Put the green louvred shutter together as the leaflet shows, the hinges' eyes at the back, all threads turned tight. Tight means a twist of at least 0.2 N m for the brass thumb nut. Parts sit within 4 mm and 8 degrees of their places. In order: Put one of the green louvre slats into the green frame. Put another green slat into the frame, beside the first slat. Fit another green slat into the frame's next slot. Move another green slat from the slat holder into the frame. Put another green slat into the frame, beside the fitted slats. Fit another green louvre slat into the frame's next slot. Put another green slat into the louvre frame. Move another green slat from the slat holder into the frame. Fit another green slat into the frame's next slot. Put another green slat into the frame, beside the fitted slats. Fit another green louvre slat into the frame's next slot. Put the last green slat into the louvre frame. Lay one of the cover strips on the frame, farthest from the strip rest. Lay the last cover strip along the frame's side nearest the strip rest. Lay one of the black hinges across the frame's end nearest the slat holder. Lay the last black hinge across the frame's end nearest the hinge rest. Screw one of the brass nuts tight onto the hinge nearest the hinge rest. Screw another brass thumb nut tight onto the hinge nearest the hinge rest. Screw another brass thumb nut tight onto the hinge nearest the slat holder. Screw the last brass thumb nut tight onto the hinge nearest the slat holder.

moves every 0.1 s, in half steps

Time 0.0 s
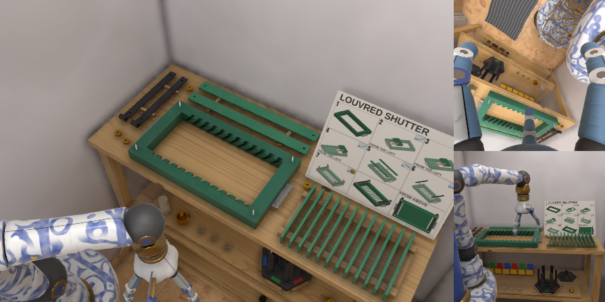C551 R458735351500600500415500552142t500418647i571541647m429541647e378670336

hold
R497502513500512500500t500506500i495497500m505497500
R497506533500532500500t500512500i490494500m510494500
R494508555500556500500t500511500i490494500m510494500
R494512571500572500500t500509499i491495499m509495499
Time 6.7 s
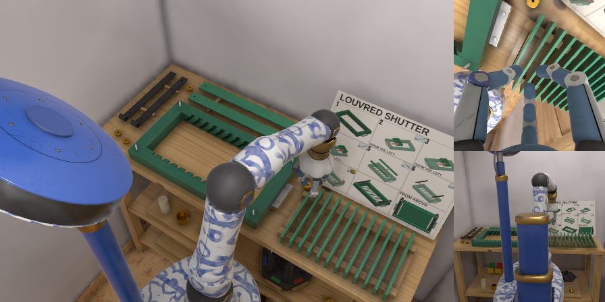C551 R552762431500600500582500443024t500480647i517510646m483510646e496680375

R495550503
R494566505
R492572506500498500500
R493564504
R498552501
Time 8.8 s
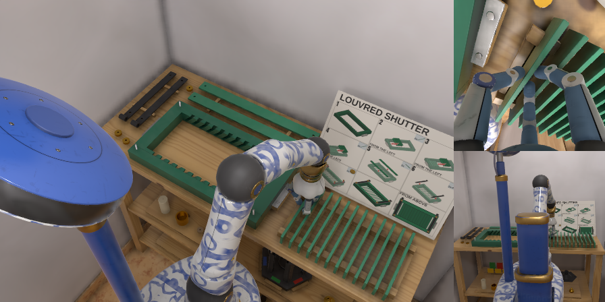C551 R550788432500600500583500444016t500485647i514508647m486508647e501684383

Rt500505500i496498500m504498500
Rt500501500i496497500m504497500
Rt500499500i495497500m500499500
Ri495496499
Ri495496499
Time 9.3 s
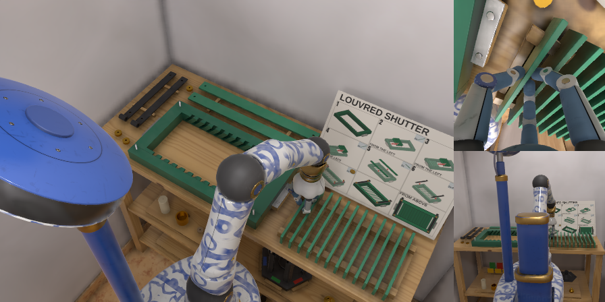C551 R550788432500600500583500444011t500484647i508506647m488507647e501684383

Rt500501499i495496499
Rt500508496i493495495m508496496
Rt500520489i479487483m523487484
Rt500530481i469480469m533481471
Rt500532478i468479466m533480468
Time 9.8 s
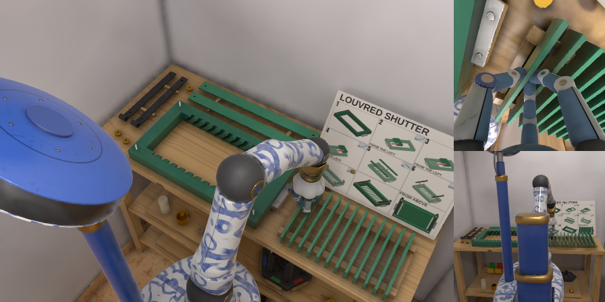C551 R550788432500600500583500444002t500487646i504504645m494505644e501684383

R500494500i468479465
R500472500
R501444502
R494424505501500502500
R481418516503500505500
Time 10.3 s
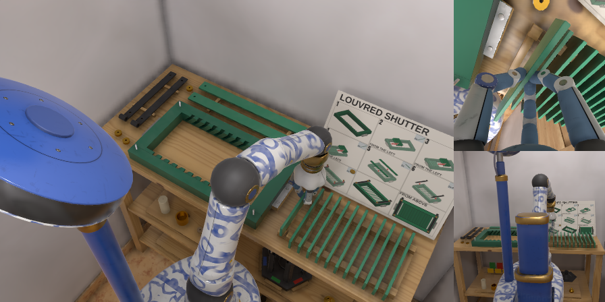C551 R549776433499600501583501444002t500487646i503505645m494505644e498682379

R457438538507500510500
R434466556510502515500
R419488566512502519500
R414500569514502520500
R413506572514500520500
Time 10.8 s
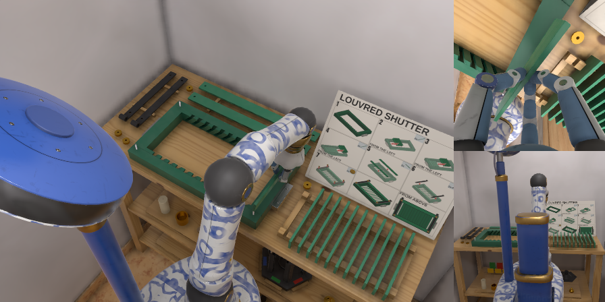C551 R530769449486598511581518444002t500487646i503505645m494505644e495681378

R411508572514500520500
R411508572514502520500
R412508570516502519500
R411506572517502520500
R413506572515502521500
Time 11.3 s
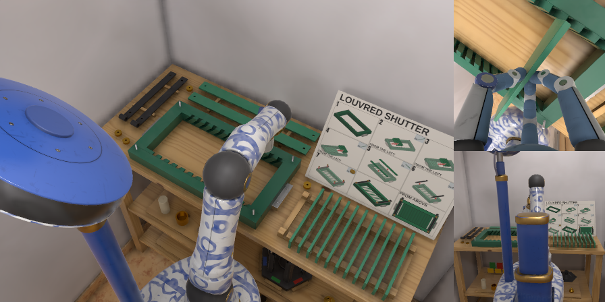C551 R509771466472593522577536447002t500487646i503505645m494505644e495683384

R413508572515500521500
R411508572516500519500
R411508572516502519500
R413508572517502520500
R413508572517502520500
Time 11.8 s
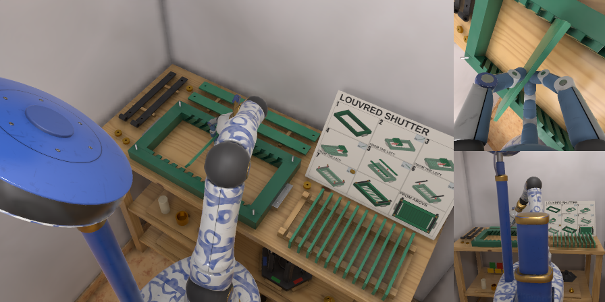C551 R484772488455582535568557453002t500487646i503505645m494505644e495686393

R413510572516502519500
R417518567513502516500
R427526560512502514500
R443534547
R460534532505502504500
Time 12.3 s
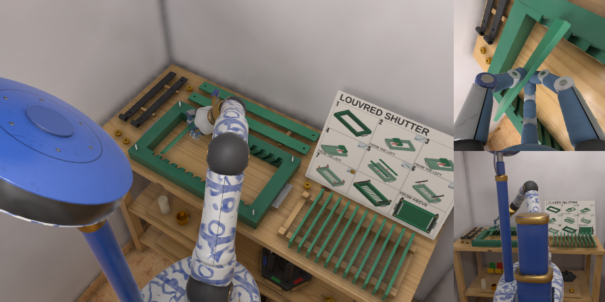C551 R465778503447574542560568458002t500487646i503505645m494505644e495693404

R478522518
hold
R500502500
hold
hold
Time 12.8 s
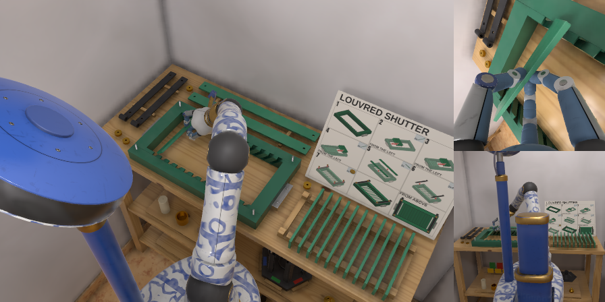C551 R463780505447573543560568458002t500487646i503505645m494505644e495694407

R495502503504498498500
R490506503503496496500
R489510505
R489512505
R488512504
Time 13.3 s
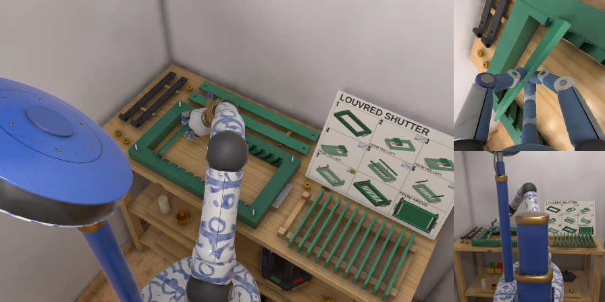C551 R461782506447573543561568460002t500487646i503505645m494505644e494695408

R487510500
R487512502500498500500
R489514505498498501500
R489516510497496504500
R488520513496496505500
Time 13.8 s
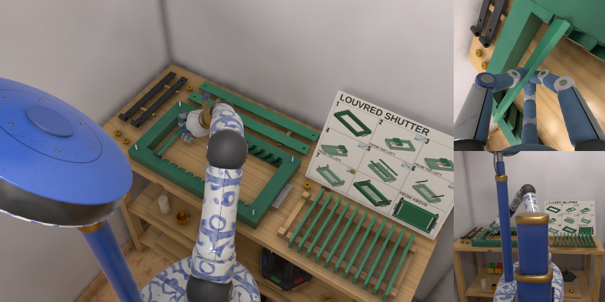C551 R457786508445573540561568460002t500487646i503505645m494505644e494698412

R483524515496496502500m531481469
R480526514498498501500
R483522511
R487516509
R494510505
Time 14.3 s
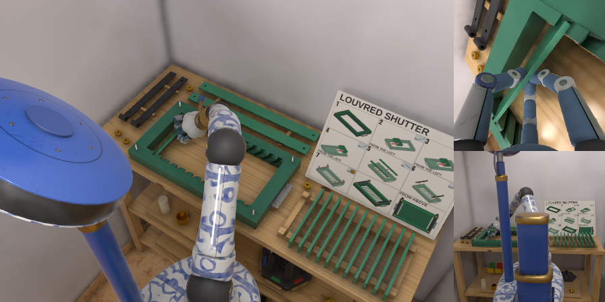C551 R453792511444573539561568460002t500487646i503505645m494505644e494703417

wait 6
R502498499
hold
hold
hold
Rt500517491i482488485m518489487
Rt500499500i499500500m501500500
Ri501500500m499500500
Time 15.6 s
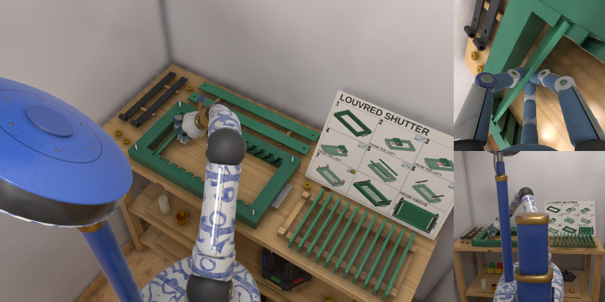C551 R453792511444573539561568460004t500486646i504505645m493505645e494703417

Rt500499500i501500500m499500500
Rt500499499i501500499m499500499
Rt500498499i501501499m499501499
Rt500495499i509504500m494503500
Rt500494500i512505501m493503501
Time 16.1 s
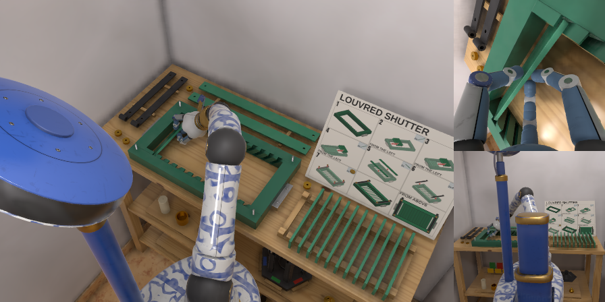C551 R453792511444573539561568460012t500482646i508507645m490507644e494703417

Rt500497501i510503501m494503502
Rt500501501i505501501m496502502
R508490494
R522474486500498500500
R536458477498498501500m499500500
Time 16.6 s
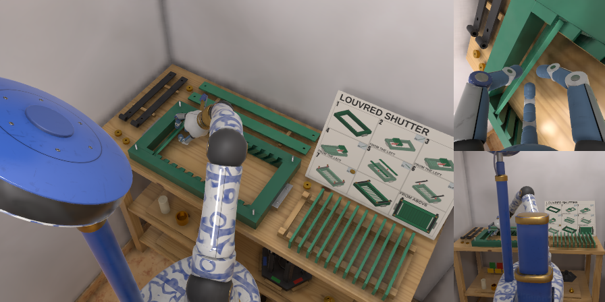C551 R456788509444573538562568461024t500480647i517510646m483510647e494702416

R541452470497498499500
R553456459495500496500
R571470446493500490500
R584482437488500486500
R588488430487500484500
